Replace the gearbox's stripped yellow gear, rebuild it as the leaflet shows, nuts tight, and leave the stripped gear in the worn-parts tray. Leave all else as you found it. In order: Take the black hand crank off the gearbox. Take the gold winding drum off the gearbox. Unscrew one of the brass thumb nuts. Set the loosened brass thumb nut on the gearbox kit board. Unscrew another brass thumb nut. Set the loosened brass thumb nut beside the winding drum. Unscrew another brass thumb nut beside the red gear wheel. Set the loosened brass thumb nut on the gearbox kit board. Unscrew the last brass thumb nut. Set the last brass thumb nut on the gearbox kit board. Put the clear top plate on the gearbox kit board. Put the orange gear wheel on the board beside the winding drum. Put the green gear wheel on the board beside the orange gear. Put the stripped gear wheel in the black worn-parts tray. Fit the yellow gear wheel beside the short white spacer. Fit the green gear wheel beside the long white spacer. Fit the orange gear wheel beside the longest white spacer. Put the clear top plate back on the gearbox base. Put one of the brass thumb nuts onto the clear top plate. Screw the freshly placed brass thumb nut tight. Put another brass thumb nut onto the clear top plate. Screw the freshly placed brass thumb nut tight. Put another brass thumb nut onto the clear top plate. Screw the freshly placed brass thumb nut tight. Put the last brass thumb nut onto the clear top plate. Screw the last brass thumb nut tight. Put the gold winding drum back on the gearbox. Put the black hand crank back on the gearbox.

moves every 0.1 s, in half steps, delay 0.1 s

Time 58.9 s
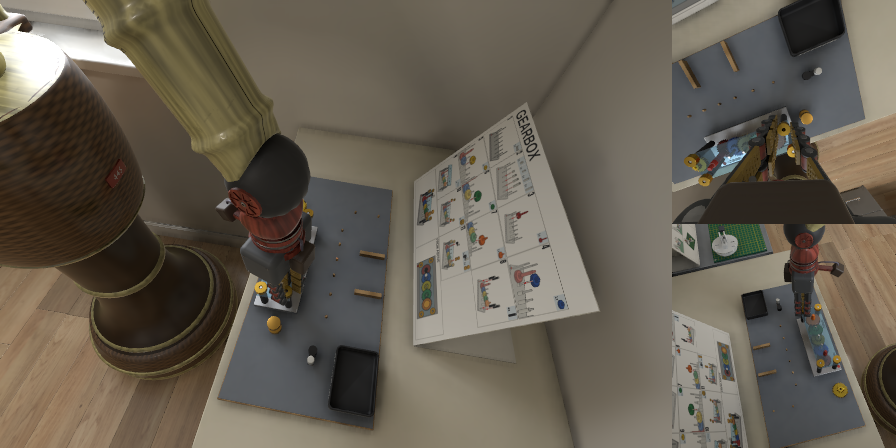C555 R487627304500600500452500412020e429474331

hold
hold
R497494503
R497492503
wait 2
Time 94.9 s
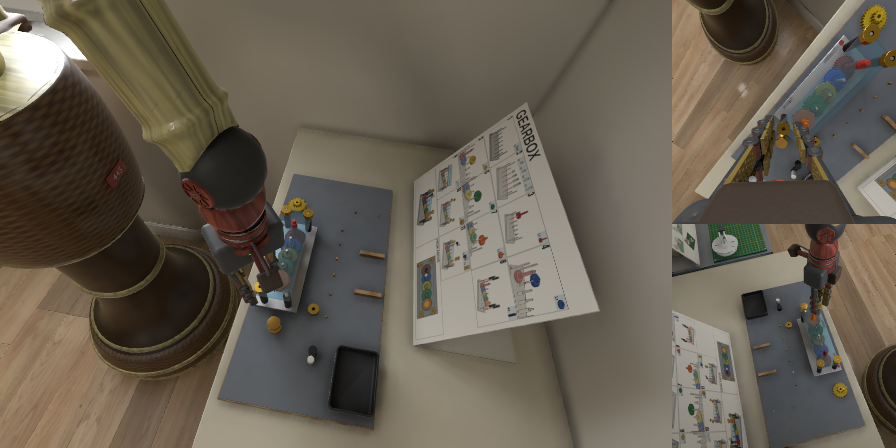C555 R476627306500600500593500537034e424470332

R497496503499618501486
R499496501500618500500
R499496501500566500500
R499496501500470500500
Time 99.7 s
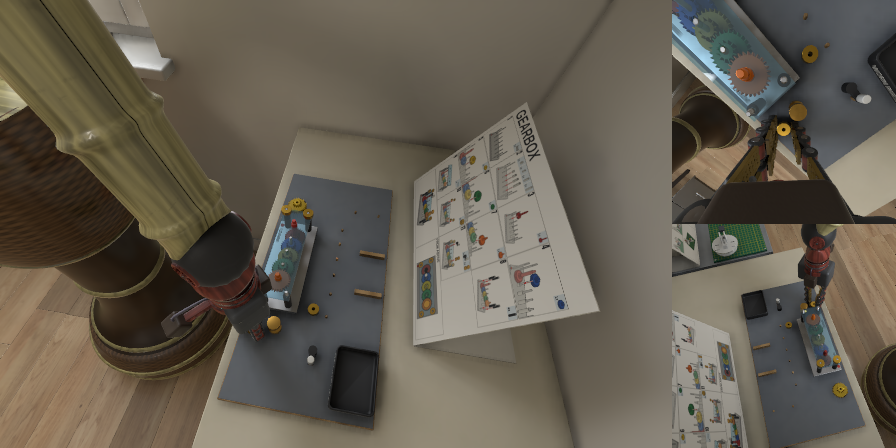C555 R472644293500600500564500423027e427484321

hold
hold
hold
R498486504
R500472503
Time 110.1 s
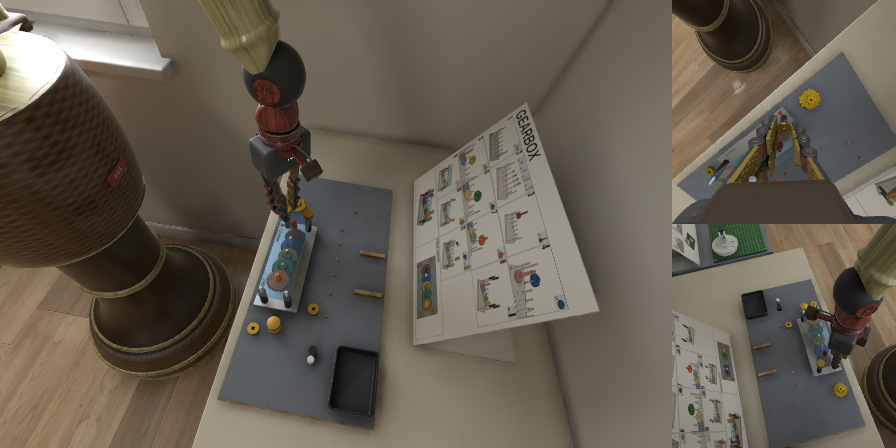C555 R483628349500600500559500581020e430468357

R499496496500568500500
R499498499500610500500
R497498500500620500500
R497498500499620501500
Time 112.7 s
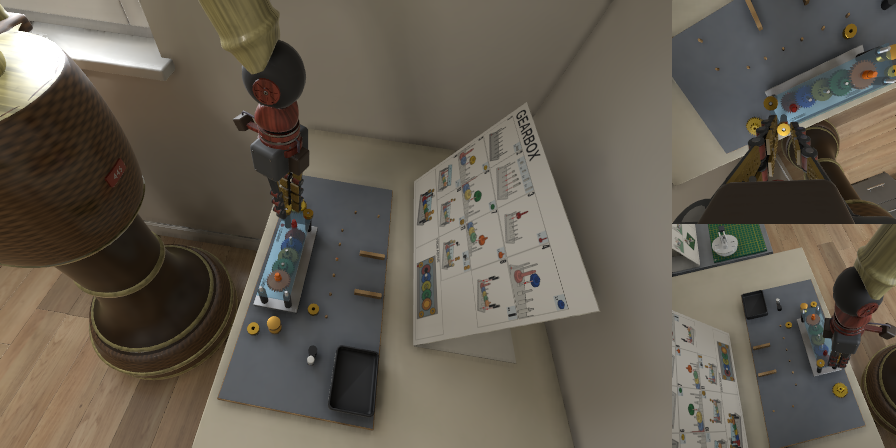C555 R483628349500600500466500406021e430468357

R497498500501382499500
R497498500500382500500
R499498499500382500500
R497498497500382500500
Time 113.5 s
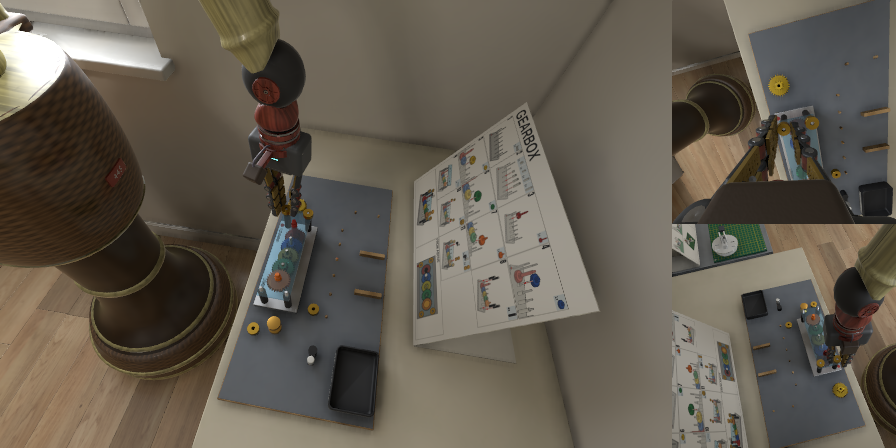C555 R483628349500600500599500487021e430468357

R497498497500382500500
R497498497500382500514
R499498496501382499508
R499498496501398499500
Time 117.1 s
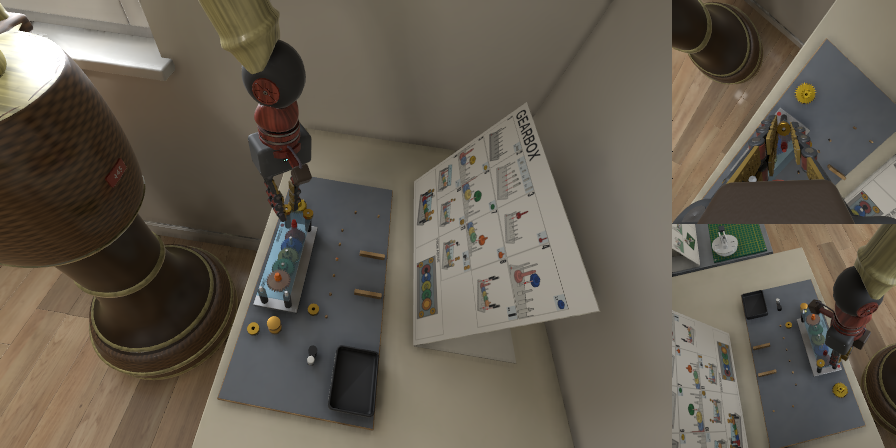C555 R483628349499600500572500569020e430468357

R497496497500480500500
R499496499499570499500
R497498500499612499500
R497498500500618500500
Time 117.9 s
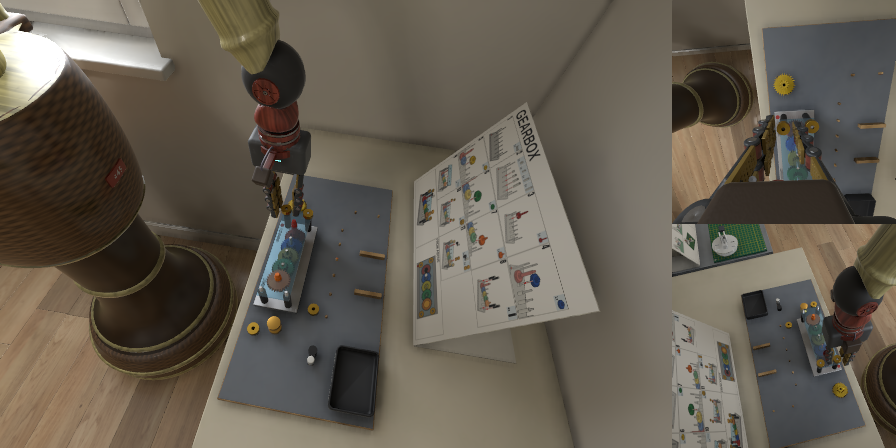C555 R483628349500600500592500460028e430468357

R497498500499618501500
R499498499500618500500
R499496499499618499500
R499496499500618500500
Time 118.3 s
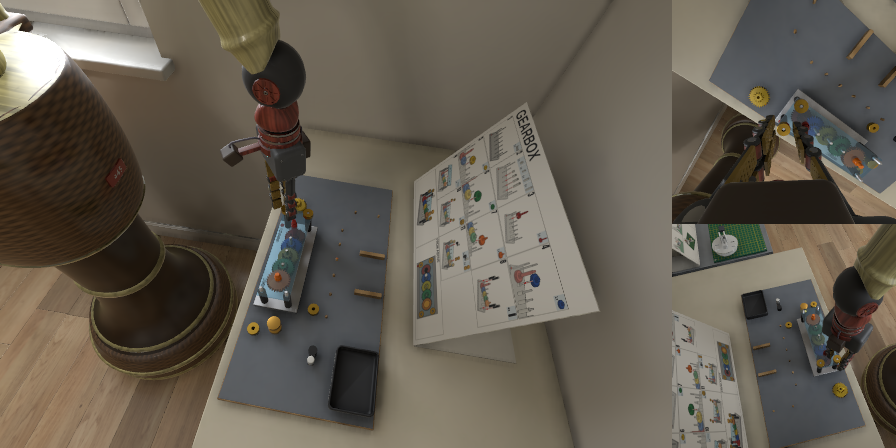C555 R484628349500600500526500404028e430468357

R497496500500618500500
R496498498500618500489
R497498500500618500500
R499496499500610500500
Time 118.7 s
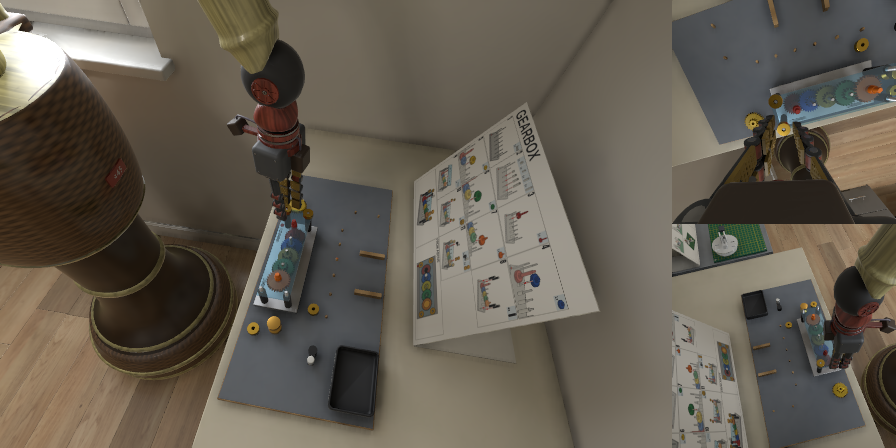C555 R483628349500600500441500419028e430468357

R499496499500570500500
hold
hold
R499496499500500500500
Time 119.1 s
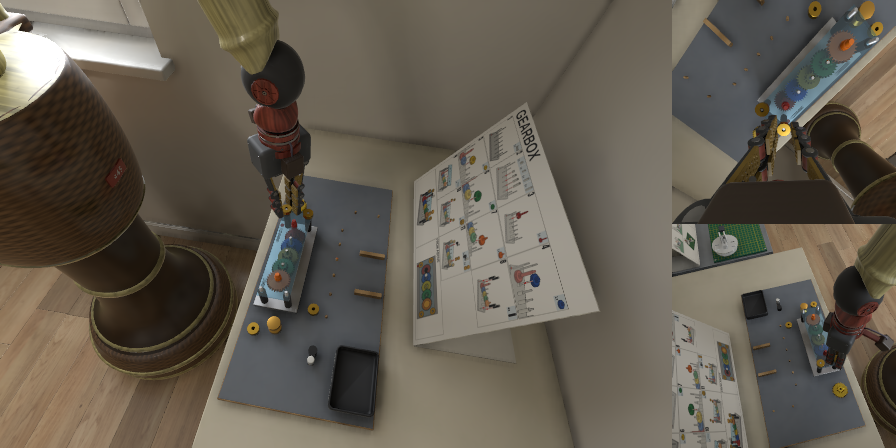C555 R483628349500600500419500441021e430468357

hold
R499496499500500500496
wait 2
R499496499500450500500
R499496499500400500500
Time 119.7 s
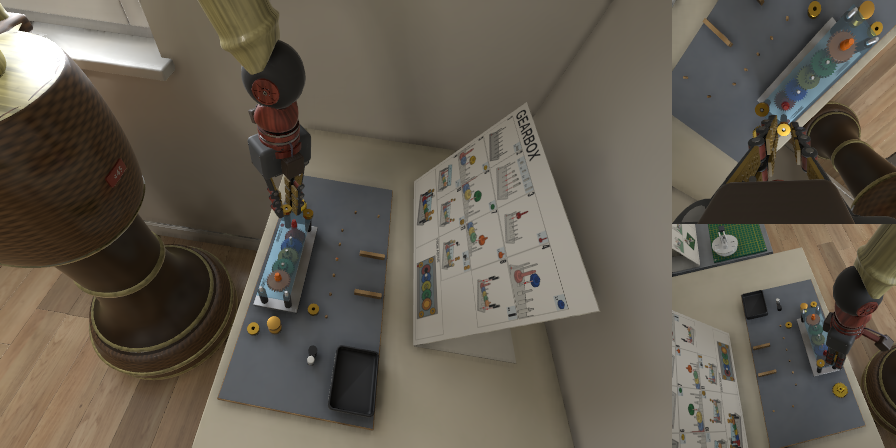C555 R483628349500600500429500430021e430468357

R499496499500382500500
R499496499501382499500
R499496499501382499500
R499496499500382500500
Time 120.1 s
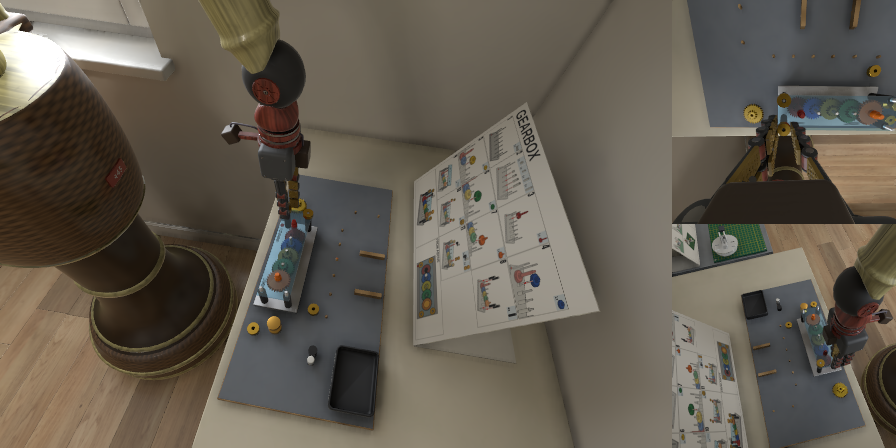C555 R483628349500600500510500400021e430468357

R499496499500382500500
R497496497500382500500
R497496497501382499500
R497496497500382500500
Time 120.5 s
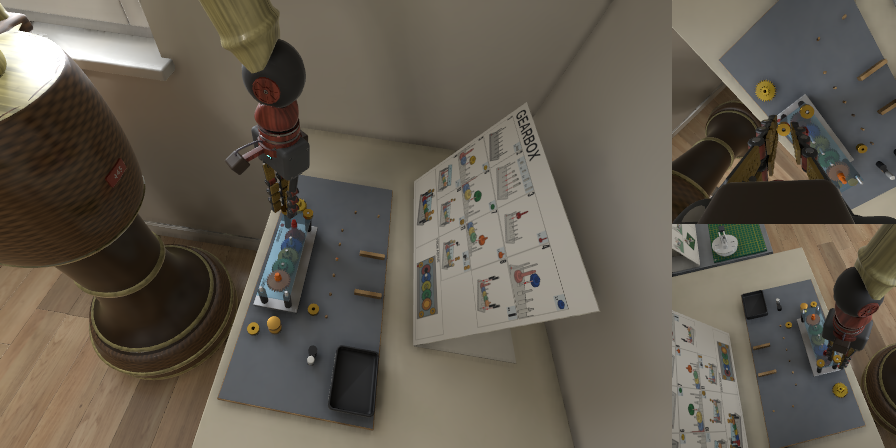C555 R483628349500600500584500445021e430468357

R497496497500382500500
R497496497500380500500
R497496497500382500500
R497496497500382500514
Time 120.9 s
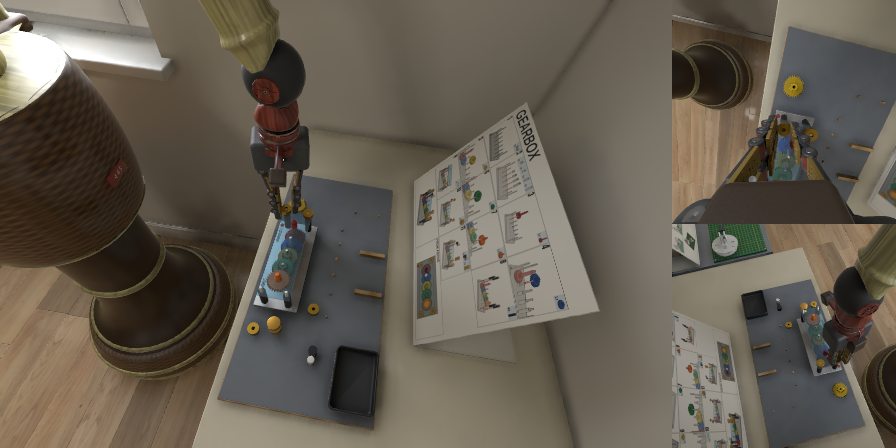C555 R483628349500600500595500531021e430468357

R499496496501382499508
R499496496501398499500
R499496496499480499500
R500496497497570500500
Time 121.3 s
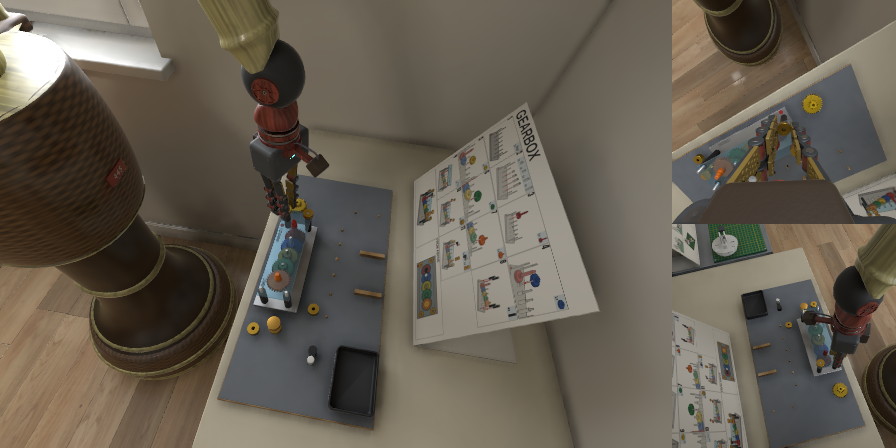C555 R484627349500600500562500578025e430468357

R497498500500610500500
R497498500500618500500
R496498498500620500500
R497496500500618500500
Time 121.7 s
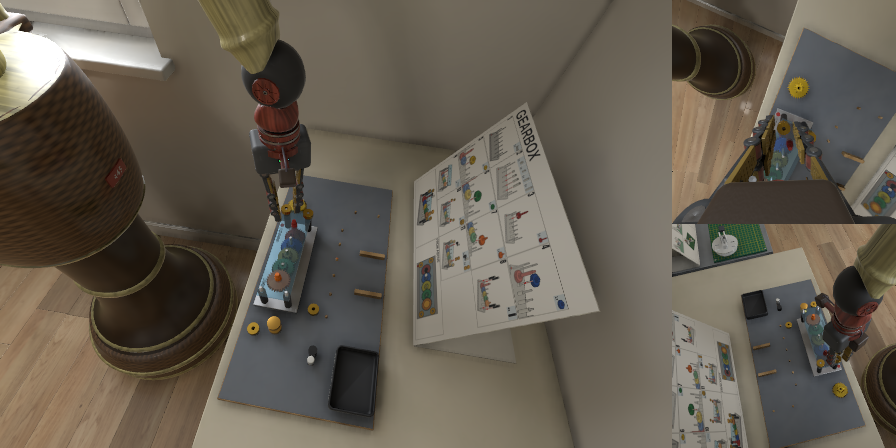C555 R483628349500600500600500503029e430468357

R497496500499618501500
R499496499499618501500
R499498499500618500500
R497498500499618499500
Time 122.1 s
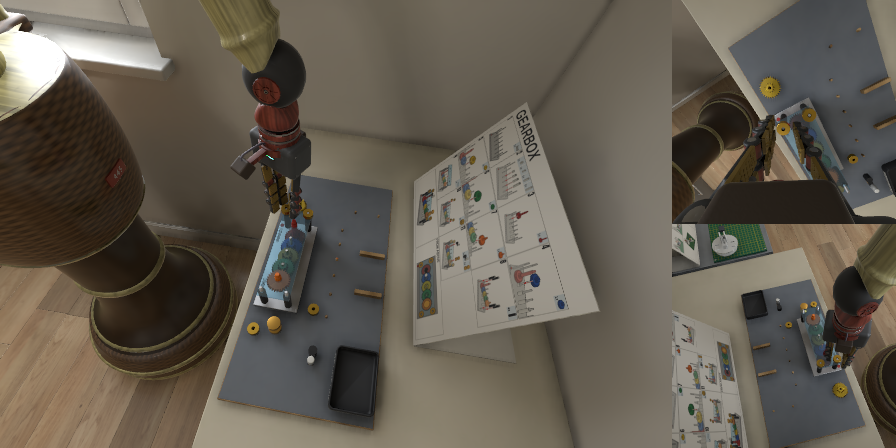C555 R484627349500600500565500424029e430468357

R497496500499618501500
R497496500500618500500
R499496499500618500500
R497498500500618500489
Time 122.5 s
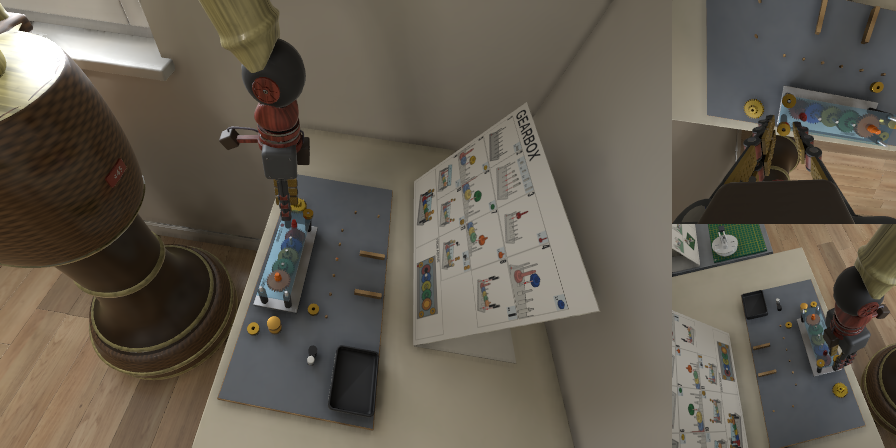C555 R483627349500600500482500402029e430468357

R499496499500620500500
R497498500500602500500
R499496499500518500500
R499496499500430500500
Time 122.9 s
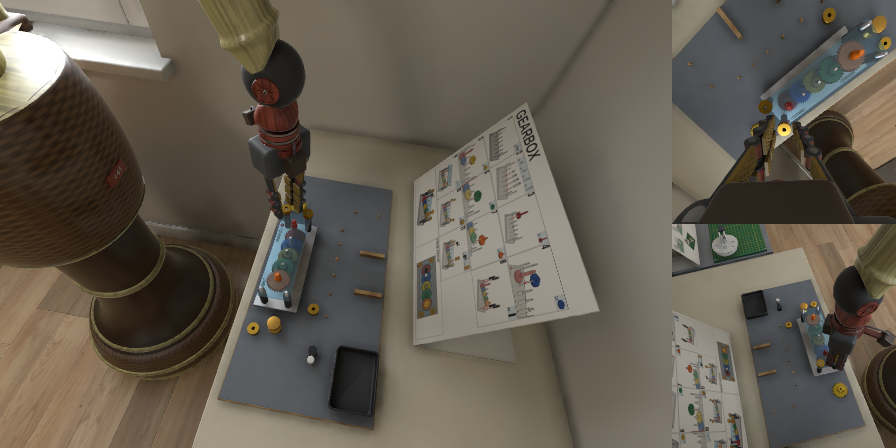C555 R483627349500600500431500427023e430468357

R499496499500390500500
R499496499501382499500
R499496499501382499500
R499496499500382500496
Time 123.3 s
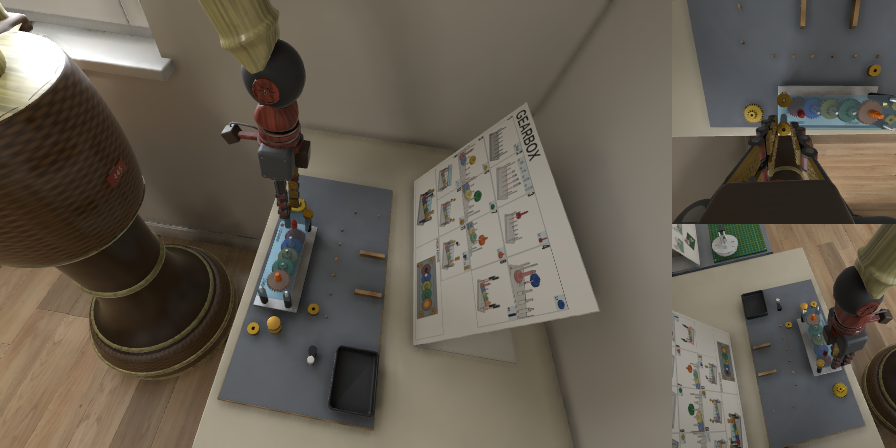C555 R483627349500600500509500400021e430468357

R499496499500380500500
R499496499501382499500
R499496499501382499500
R499496499500382500500
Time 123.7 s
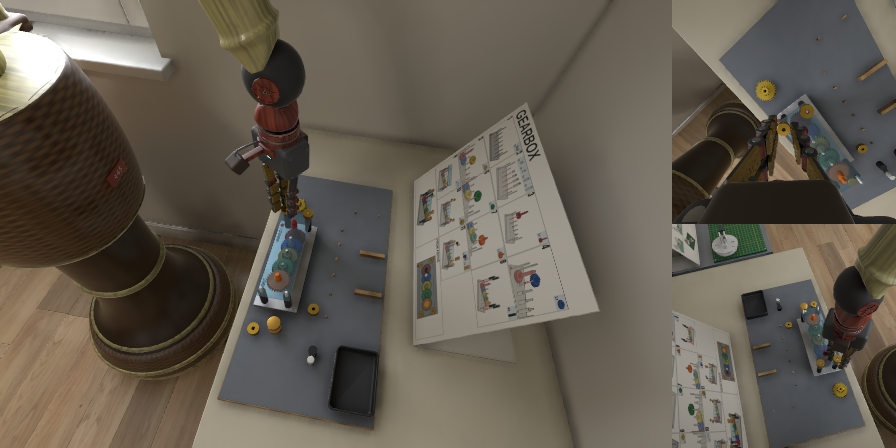C555 R483627349500600500584500445021e430468357

R499496499500382500500
R497496497500382500500
R497496497501382499500
R497496497501380499515
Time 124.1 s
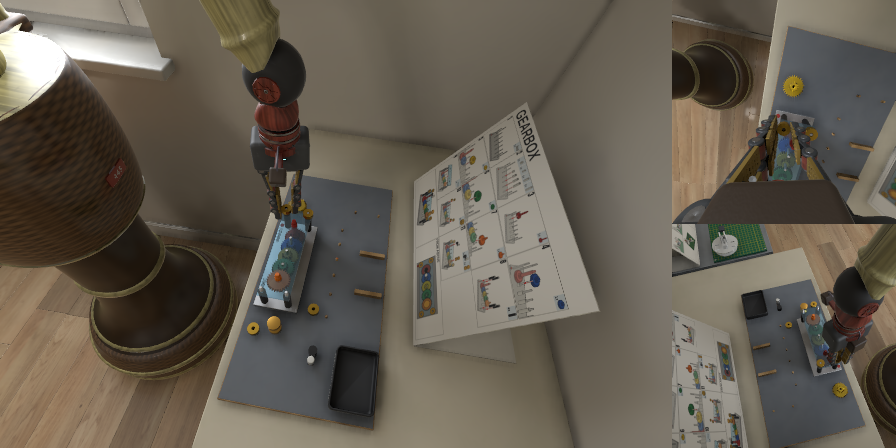C555 R483627349500600500595500531021e430468357

R497496497500380500508
R497496497500398500500
R499496499500482500500
R499498499499570499500
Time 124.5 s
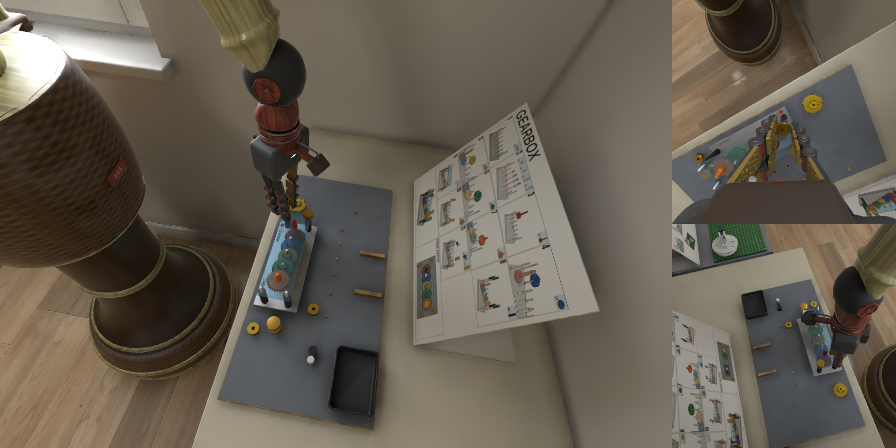C555 R484627349499600500562500578024e430468357

R496498498499612499500
R496496498500618500500
R499496499500618500500
R499498499499620501500
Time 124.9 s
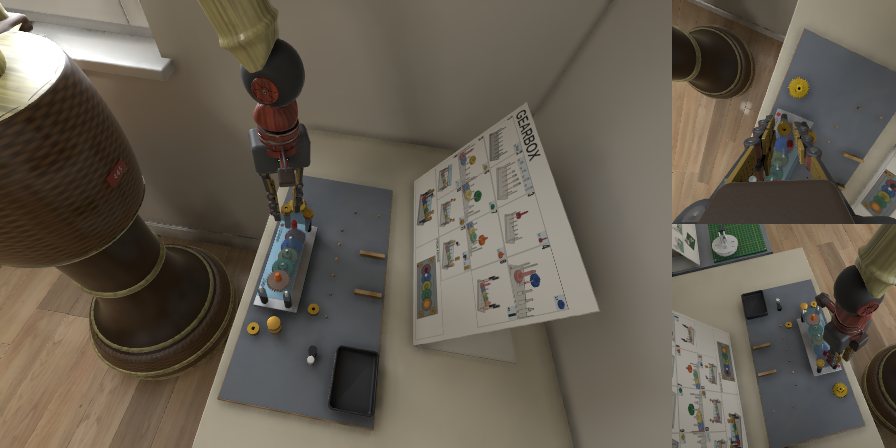C555 R483627349500600500600500504029e430468357

R497498500499620501500
R497496500499618499500
R497496500499618499500
R497496500500618500489
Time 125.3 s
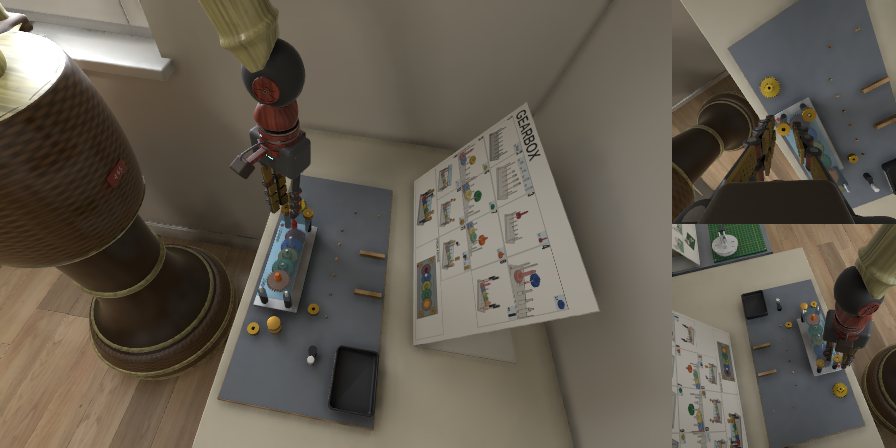C555 R483627349500600500565500424029e430468357

R499498499500618500500
R499498499500602500500
R499498499500520500500
R499496499500430500500
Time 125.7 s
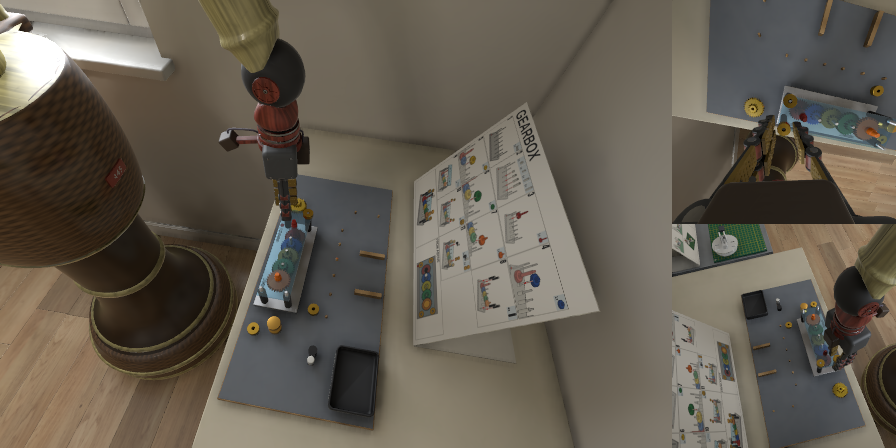C555 R483627349500600500513500401025e430468357

R497496500500390500489
R497496500501382499500
R499496499503380500500
R499496499500382500492
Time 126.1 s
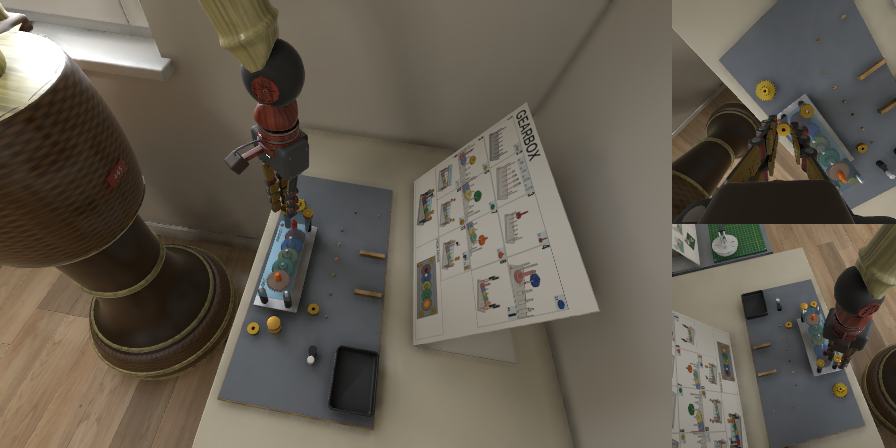C555 R483627349500600500584500445020e430468357

R499496499500382500500
R499496499500380500504
R497496497501382499500
R497496497501382499500
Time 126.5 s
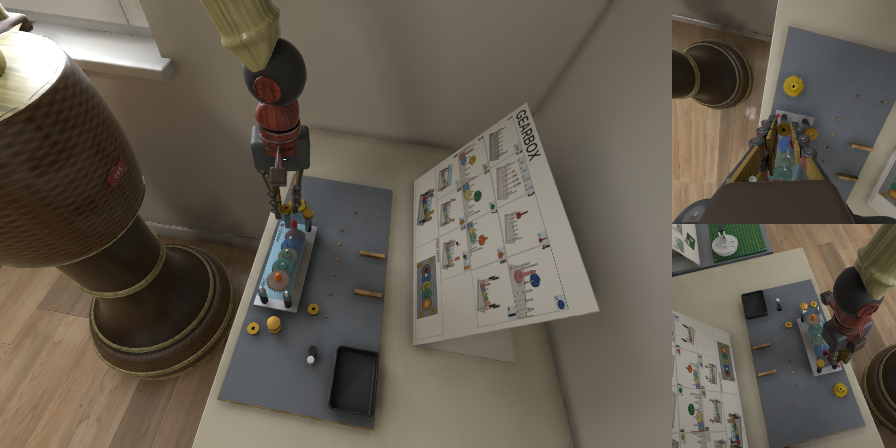C555 R483627349500600500595500531020e430468357

R497496497501382499500
R499498499500390500500
R499498499500430500500
hold
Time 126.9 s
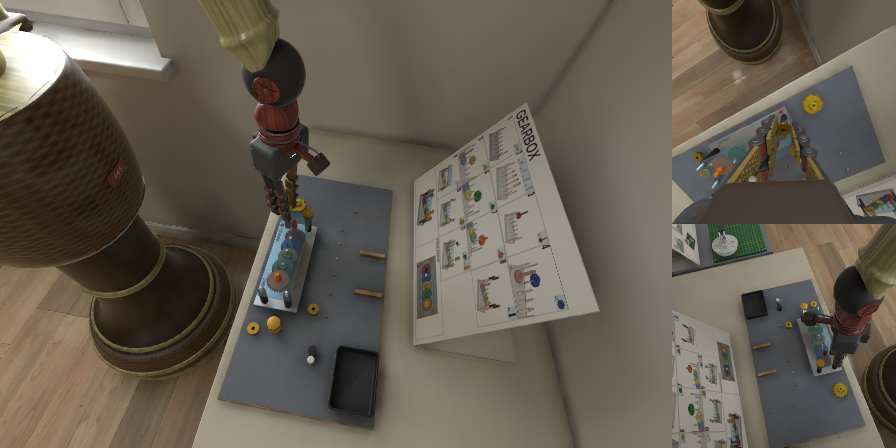C555 R483627349499600500549500587020e430468357

hold
hold
R499494499
R499492499
R499492499
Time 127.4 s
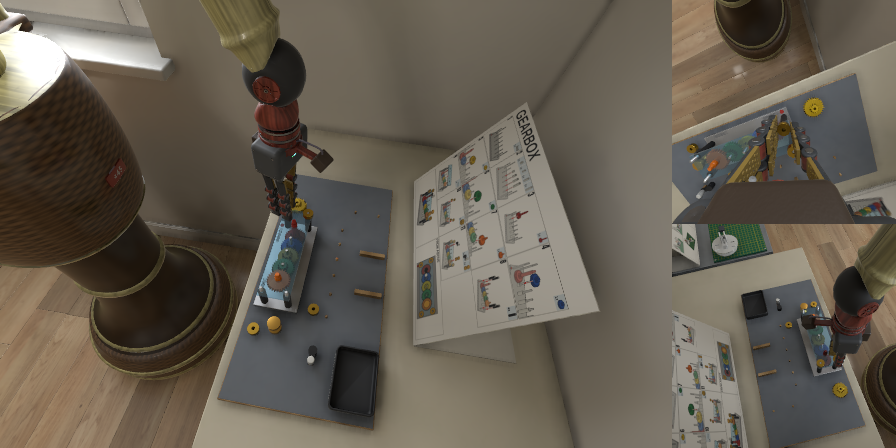C555 R483627349499600500548500588020e430468357

hold
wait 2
R497490497
R497482497
R499470499
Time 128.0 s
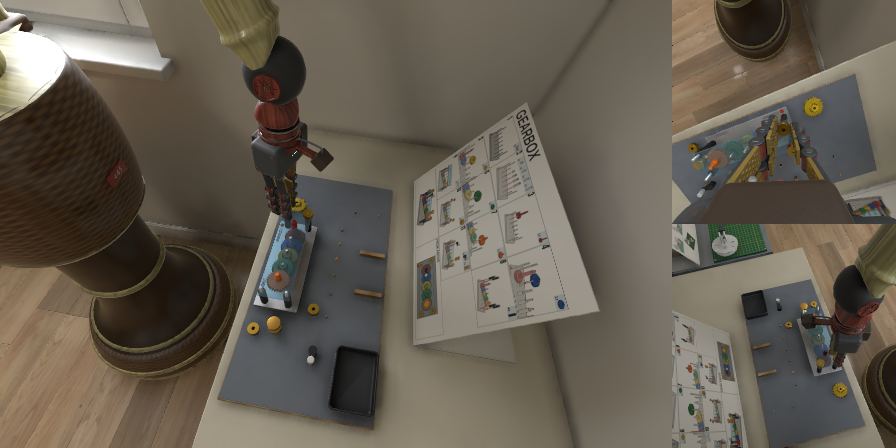C555 R483626349499600500548500588020e429467357

R499466499500504500500
R501472499500526500500
R503484500500554500500
R511492501500582500500
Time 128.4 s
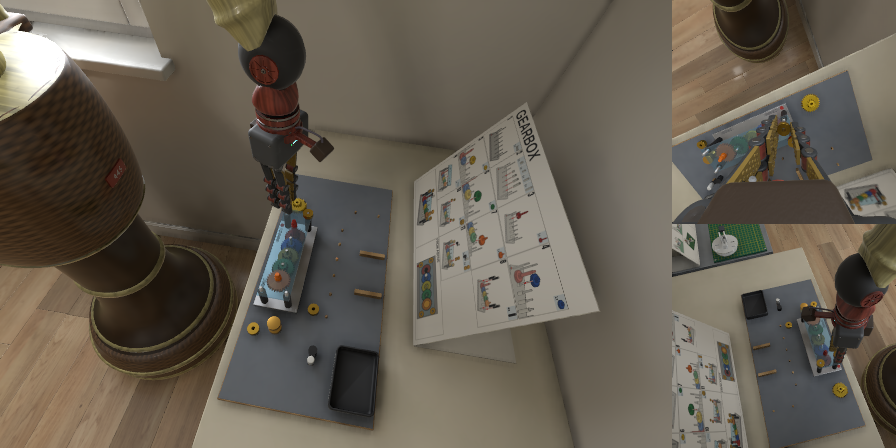C555 R484620349500600500560500580020e426463358

R518496502500600500500
R527498503500606500500
R532496503500606500500
R537496502500608500500
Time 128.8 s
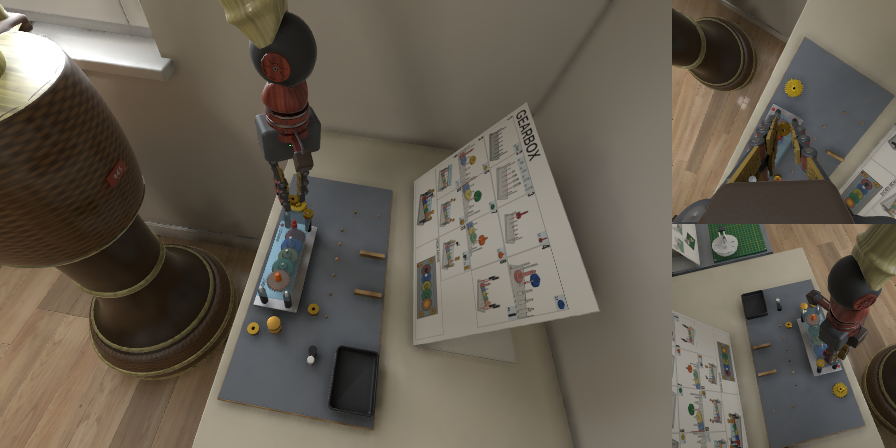C555 R489620350500600500598500518020e429465358

R540498502499608499500
R540498502499608499500
R538498503500608500500
R534504505500608500500
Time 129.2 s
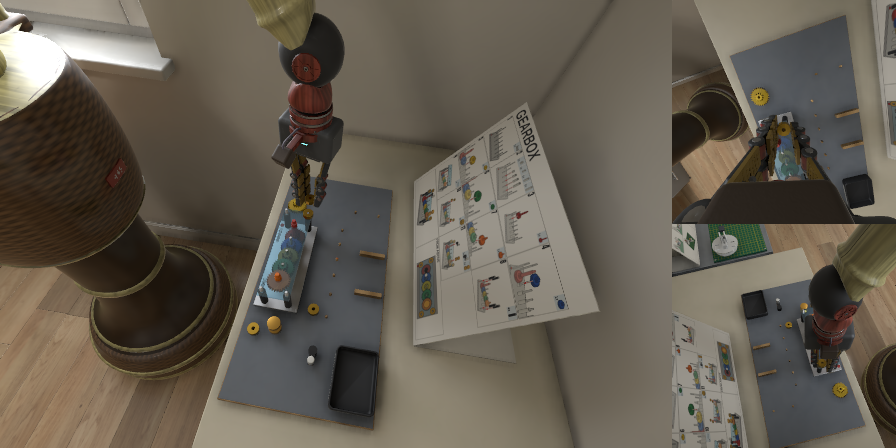C555 R498620351500600500581500441020e433469359

R530516503500608500500
R523534501499606499500
R516548499499600499500
R507560499499572499500
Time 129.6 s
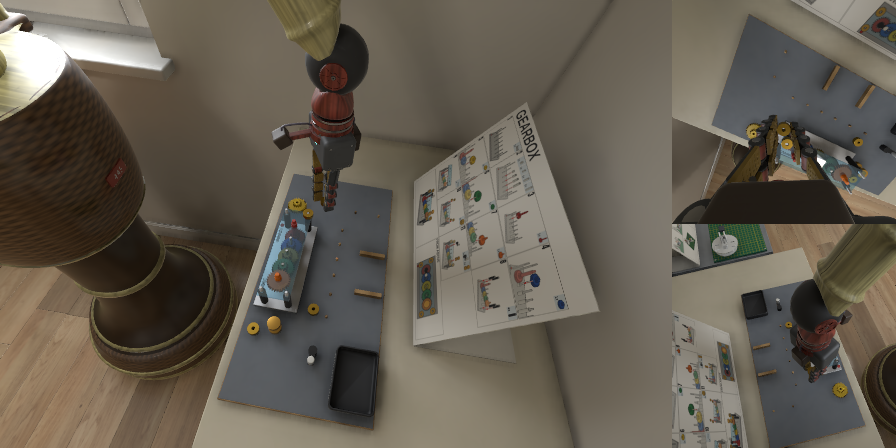C555 R504626352499600500513500401020e439477359

R501564499500542497500
R499560499501518499500
R497550500
R496532498
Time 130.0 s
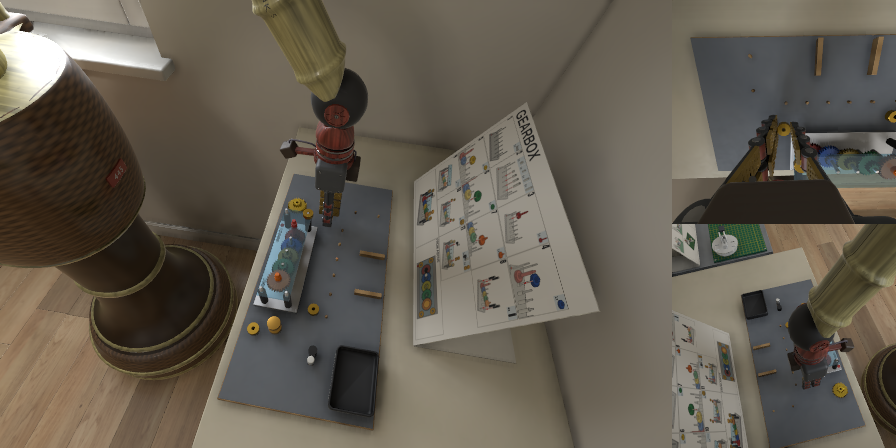C555 R506640352499600500485500401020e444487358

R496518498
R499506499
hold
hold
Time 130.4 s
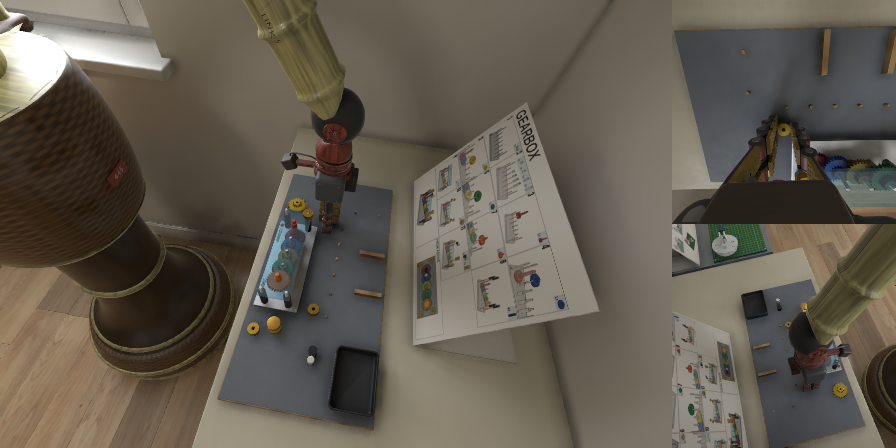C555 R505644352500600500485500401020e445489358

R499498499500502500515
R499498499500502500508
hold
hold
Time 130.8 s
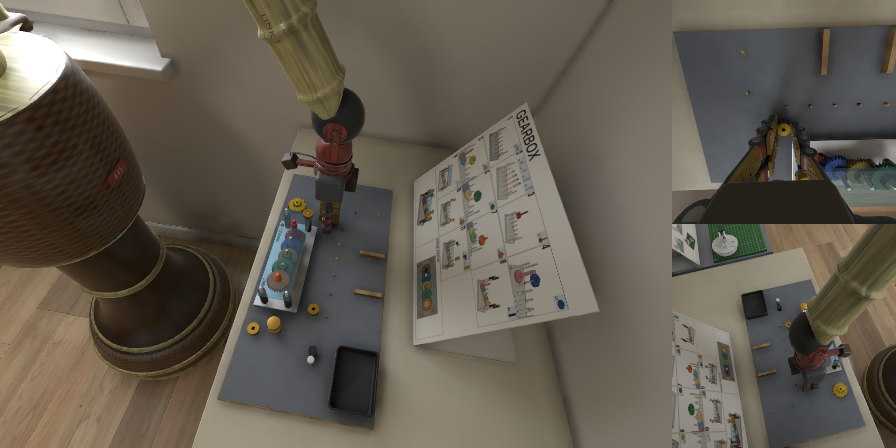C555 R505644352500600500484500401020e445489358

hold
hold
hold
hold
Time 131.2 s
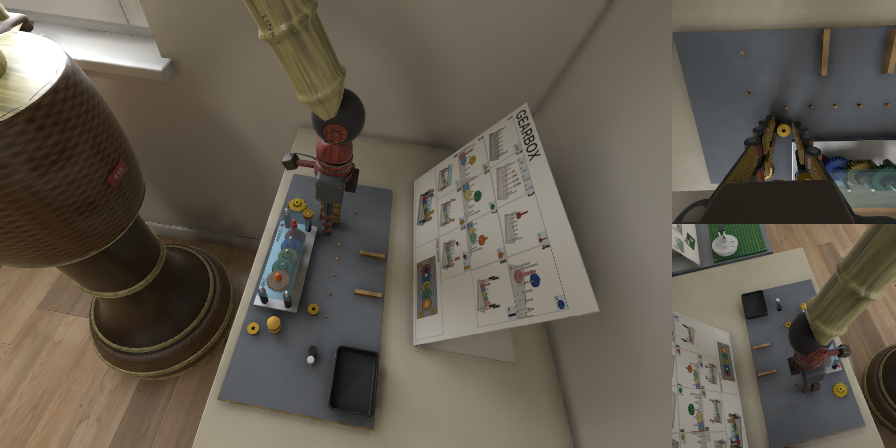C555 R505644352500600500484500401028e445489358

hold
R497496500
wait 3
R499486499
R499472499
R499450499
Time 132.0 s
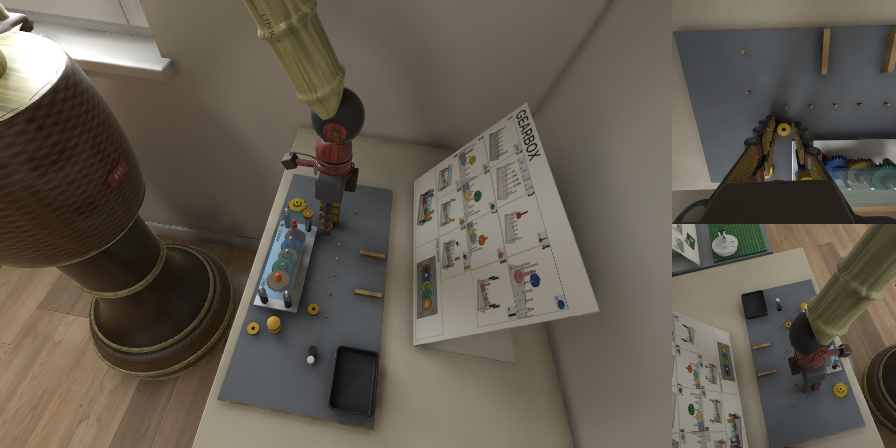C555 R505643352500600500485500401028e444487358

R496436498
R496428498500502500500
R499430499500512500500
R497442497500542500500
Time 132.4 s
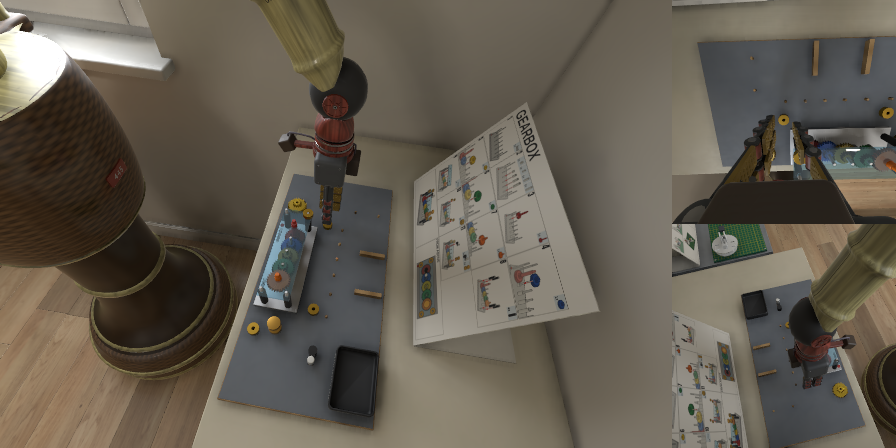C555 R505629352500600500483500401028e439476359

R493456495500574503500
R488476495500596503500
R486490494500606500500
R481498493500610500500
